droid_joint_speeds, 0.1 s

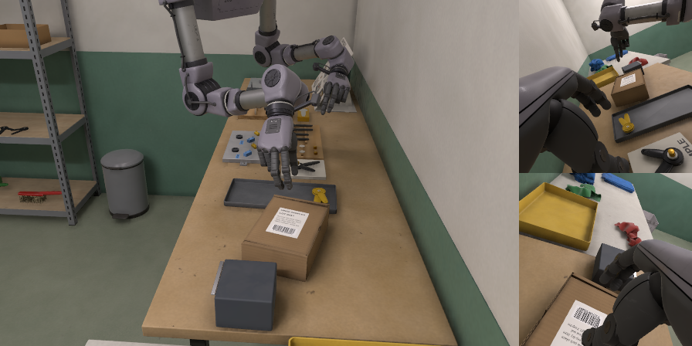R joints 5 -2 103 -36 -84 75, 477 -356 1013, 23 3 -97, 26 -96 3, 61, tips 16 9 125, 24 85 126, 5 85 125, -11 40 66, -27 38 60. L joints -19 18 128 73 -71 -44, 320 130 1012, 0 -50 -87, -50 75 -43, 65, tips 15 -7 124, 24 -87 126, 5 -87 125, -11 -40 66, -27 -38 60. Torso joints 618. Base. Camera 927 -1136 1468, -51 74 -44, 82 57 0

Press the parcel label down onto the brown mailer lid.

done
